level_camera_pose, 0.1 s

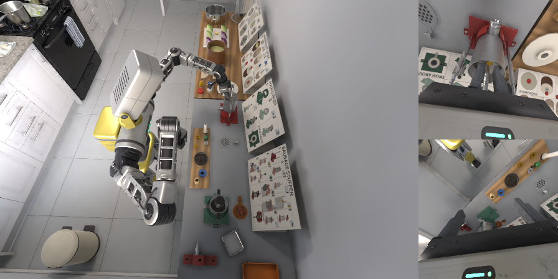R -121 780 370, 0 100 0, 53 -1 85, 110. L 153 960 860, 35 94 -1, 2 0 100, 22. Base. Camera 1161, 3 88 48, 100 -3 0
R470695342500600500553499585110 L538740465535594499502500600022 B500500500

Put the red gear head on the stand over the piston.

L537733463535594499502500600022
